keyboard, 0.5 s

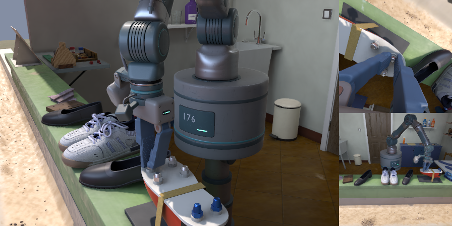R -46 326 636, 0 100 1, -64 -1 77, 12. Base. Camera 470, 0 33 95, 100 1 0

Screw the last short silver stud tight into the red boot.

> d5 w2 e37 j1 x3
